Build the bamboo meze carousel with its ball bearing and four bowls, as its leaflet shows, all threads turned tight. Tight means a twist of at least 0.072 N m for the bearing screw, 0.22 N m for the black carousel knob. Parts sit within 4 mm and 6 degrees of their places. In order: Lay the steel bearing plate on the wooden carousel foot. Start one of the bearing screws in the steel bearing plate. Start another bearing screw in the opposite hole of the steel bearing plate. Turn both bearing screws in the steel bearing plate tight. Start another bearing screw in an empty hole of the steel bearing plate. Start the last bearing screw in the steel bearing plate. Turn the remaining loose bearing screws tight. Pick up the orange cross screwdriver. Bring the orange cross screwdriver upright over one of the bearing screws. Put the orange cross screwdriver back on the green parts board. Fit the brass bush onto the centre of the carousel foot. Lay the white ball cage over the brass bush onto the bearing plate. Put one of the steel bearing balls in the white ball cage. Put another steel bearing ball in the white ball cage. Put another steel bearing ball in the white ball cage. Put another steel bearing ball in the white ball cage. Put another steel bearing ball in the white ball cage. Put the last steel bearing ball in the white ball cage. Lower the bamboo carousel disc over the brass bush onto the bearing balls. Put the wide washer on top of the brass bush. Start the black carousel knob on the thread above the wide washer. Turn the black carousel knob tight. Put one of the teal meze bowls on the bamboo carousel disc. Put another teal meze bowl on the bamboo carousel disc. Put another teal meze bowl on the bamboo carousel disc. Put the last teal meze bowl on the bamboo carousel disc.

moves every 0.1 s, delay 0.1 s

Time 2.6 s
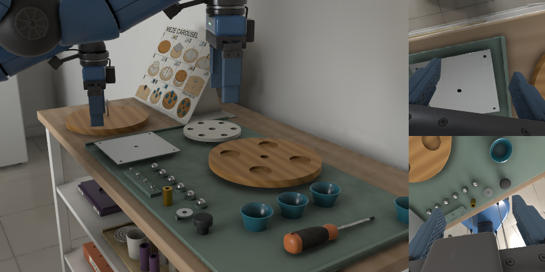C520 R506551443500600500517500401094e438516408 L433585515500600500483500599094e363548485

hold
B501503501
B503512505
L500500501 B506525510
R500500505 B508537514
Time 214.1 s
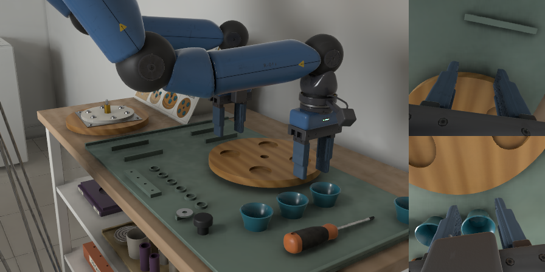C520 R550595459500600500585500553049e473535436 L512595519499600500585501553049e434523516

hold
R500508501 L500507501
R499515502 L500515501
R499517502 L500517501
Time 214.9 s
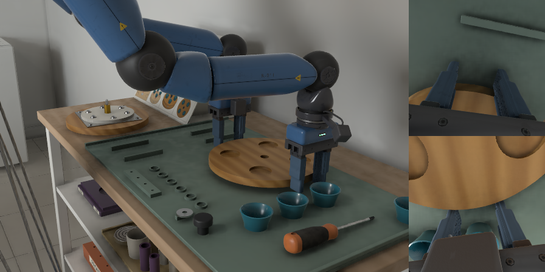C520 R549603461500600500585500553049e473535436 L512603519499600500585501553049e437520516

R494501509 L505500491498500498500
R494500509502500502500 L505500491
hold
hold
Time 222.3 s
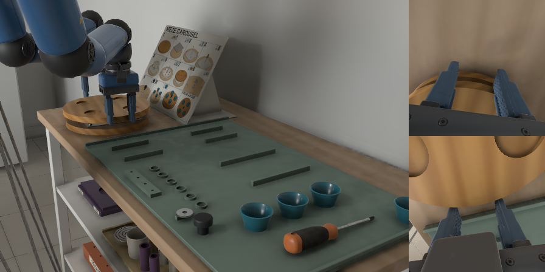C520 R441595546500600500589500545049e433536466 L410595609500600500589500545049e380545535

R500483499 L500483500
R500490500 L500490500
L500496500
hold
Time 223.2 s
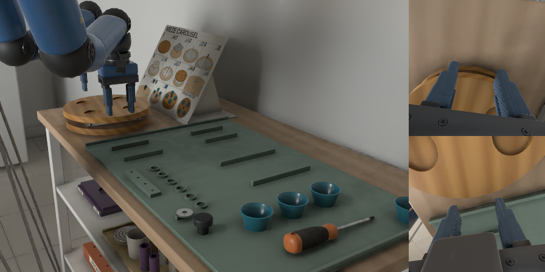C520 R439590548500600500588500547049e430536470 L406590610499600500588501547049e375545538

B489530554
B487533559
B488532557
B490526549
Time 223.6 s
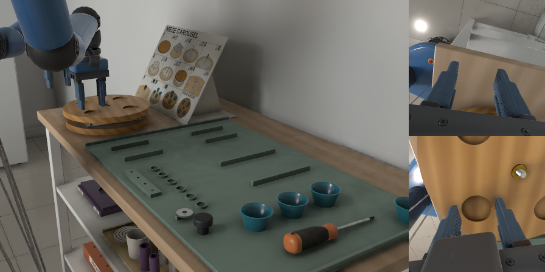C520 R409591565500600500579500561049e415536487 L367590621500600499579501561049e349545544

B493517534
B497507516
hold
hold
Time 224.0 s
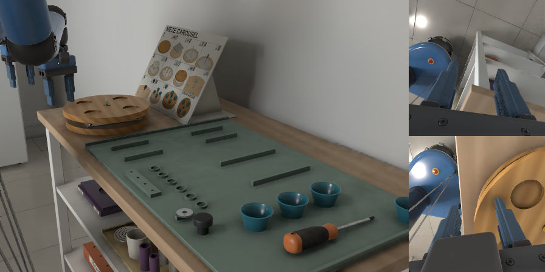C520 R395590570500600500574500567049e409536492 L347590622500600500574500568049e339545544

hold
hold
hold
hold
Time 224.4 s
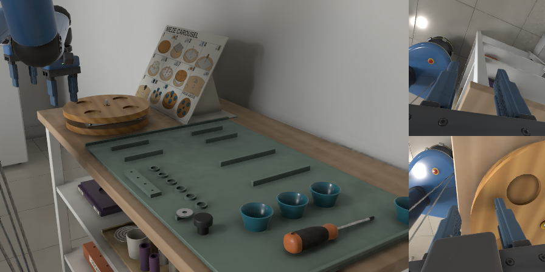C520 R396591571500600500574500567049e409536492 L349590623500600500574501568049e340545544

hold
hold
hold
R516500494500504500500
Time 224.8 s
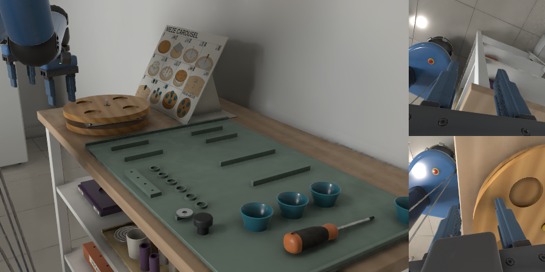C520 R395590570500600500574500567049e409536492 L348590622500600500574500568049e340545544

R531500488500509500497
R543500481500513500500
R551500475500516500500
R554501471500518500497
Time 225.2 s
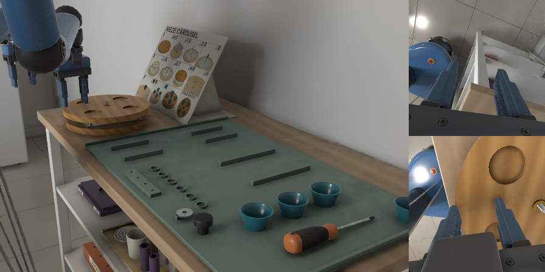C520 R411590564500600500583500555046e416541483 L348590623500600500574500568049e340545544

R554501469500518499496
R552501466499518499500
R549500464499519500500
R547500462500520500500
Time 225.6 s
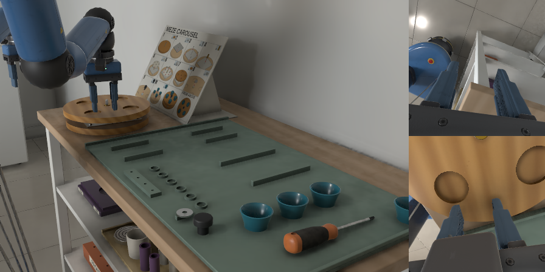C520 R435591550499600500596500529042e422545470 L348590623500600500574500568049e340545544

R545501459500520499500
R544501456499521499500
R542501454499522499500
R539501452499522499500
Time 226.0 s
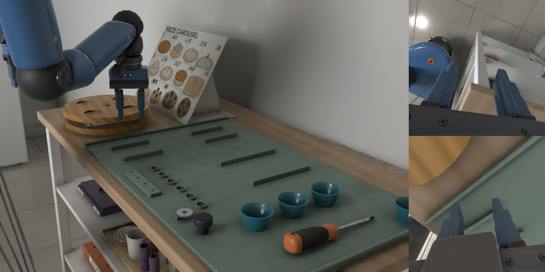C520 R455591531499600500600501498042e422547458 L348590623500600500574500568049e340545544

R537501451499523500500
R534501449500524500500
R531501447500524499500
R529501446499525499500
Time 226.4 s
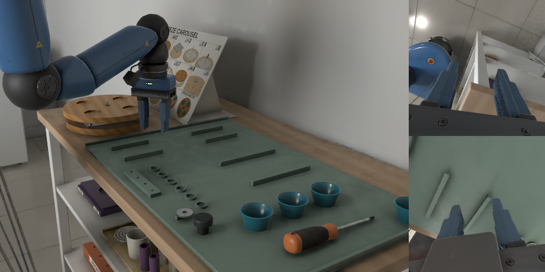C520 R471591509499600501593501462042e418548449 L348590623500600500574500568049e340545544

R527501444499526499500
R524502442499527499500
R521502442499527500500
R517501441499528500500
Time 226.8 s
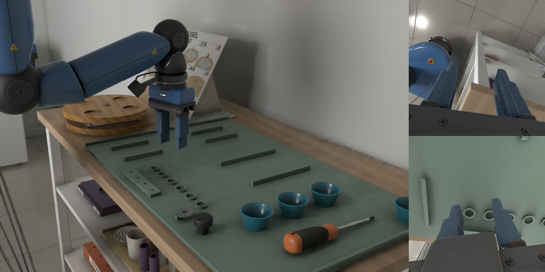C520 R482592484499600501570501429042e413548446 L348590623500600500574500568049e340545544

R514501440498529499500
R511501439498529499500
R509501439499529500500
R506501439499529500500
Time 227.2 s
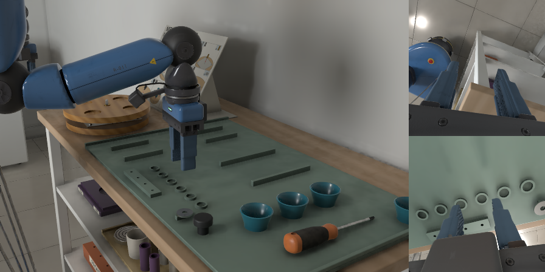C520 R488592457500600501533501406042e410548447 L348590623500600500574500568049e340545544

R503502442499528500500
R501508457499520500500
R501513475498512500500
R501509489
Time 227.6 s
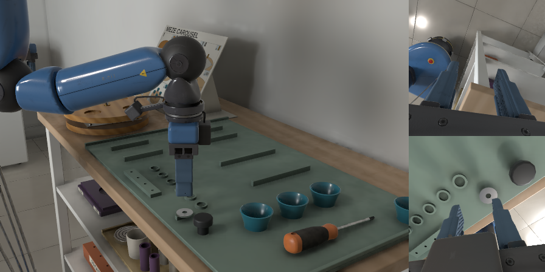C520 R489595436500600501498501400042e411548449 L348590622500600500574500568049e340545544

R500502497499501500500
hold
hold
R501507499
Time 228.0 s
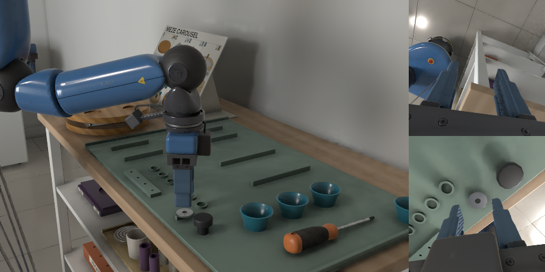C520 R489596434500600500495500400042e411548449 L348590623500600500574500568049e340545544

R501515498
R500516499
R499514500
R500508500
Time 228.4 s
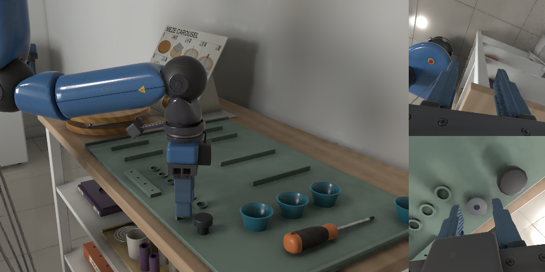C520 R489602434500600500495500400042e411548449 L348590623500600500574500568049e340545544

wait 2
R500500500500500500460
R500500500500500500460
R500500500500500500460
hold
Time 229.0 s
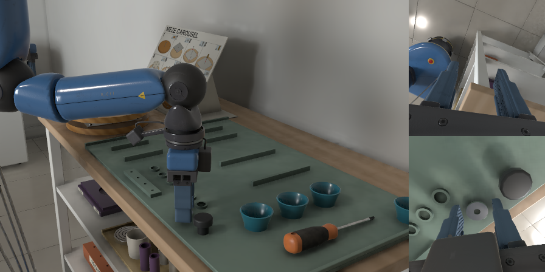C520 R489604434500600500495500400042e411548449 L348590623500600500574500568049e340545544

R500499500500500500464
hold
hold
hold
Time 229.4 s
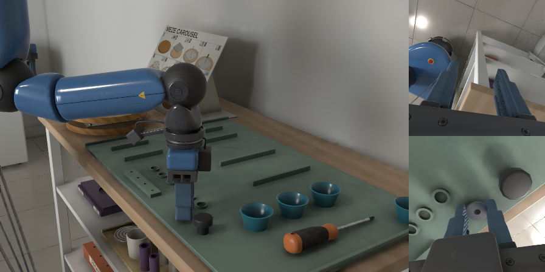C520 R489603434500600500495500400028e411548449 L348590623500600500574500568049e340545544

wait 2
R500488501
R500477506500498500500
R501479525500490500500
R501486545500482500500
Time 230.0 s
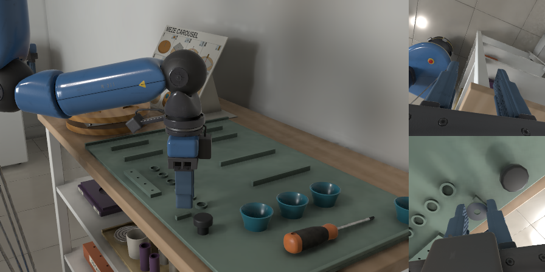C520 R489596439500600500502500400028e410548448 L348590622500600500574500568049e340545544

R500491556501478500500
R499494560501476500500
R497495561501476500500
R494495561501477500500
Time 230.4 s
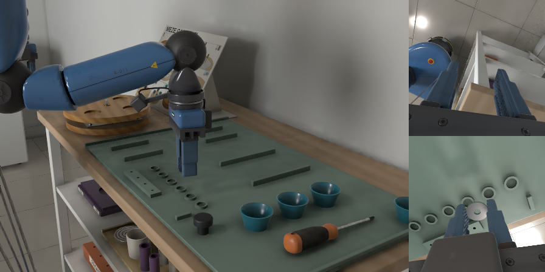C520 R488593468500600499541499409028e412548446 L348590623500600500574500568049e340545544

R491496561501477501500
R489496561501477501500
R487495560501478500500
R485496559501479500500
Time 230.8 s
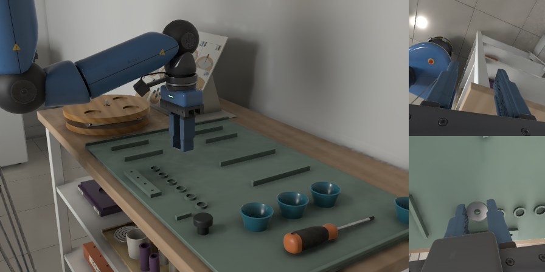C520 R484591491501600499566499425028e418548448 L348590623500600500574500568049e340545544

R482496559501480501500
R480496559501481501500
R478496557501482500500
R475496556501483500500
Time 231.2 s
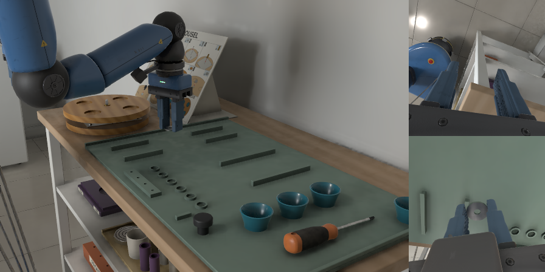C520 R475589517501600499585499448028e425547457 L348590623500600500574500568049e340545544

R473496555501484501500
R471496554500484501500
R469495553500485500500
R467495552501486500500
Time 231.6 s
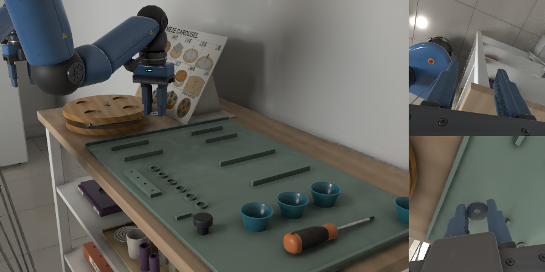C520 R462587541501600499595499470028e428544471 L348590623500600500574500568049e340545544

R464496551501486501500
R462496549501486501500
R461496547501487500500
R459496546501488500500
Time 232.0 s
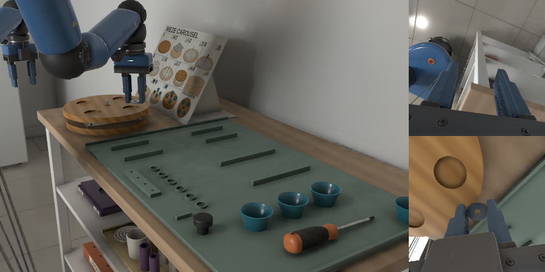C520 R445586563500600500600499490028e426539486 L348590623500600500574500568049e340545544

R457495543500489501500
R458496540500489501500
R467502529501492500500
R479506517501495500500
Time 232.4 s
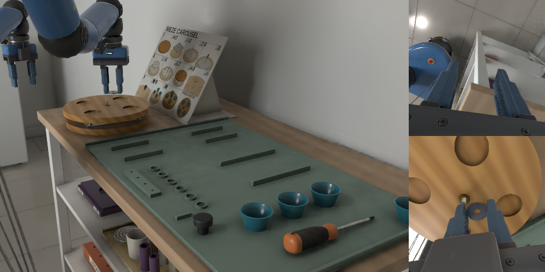C520 R428585580500600500600500506028e421531500 L348590623500600500574500568049e340545544

R490505508
hold
hold
hold
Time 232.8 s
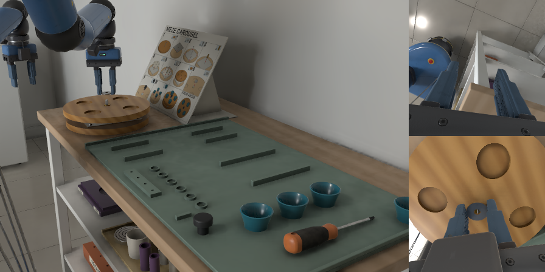C520 R425586582500600500600500508028e420530502 L348590623500600500574500568049e340545544

R501501495
R501502491
R501502489
R501502490
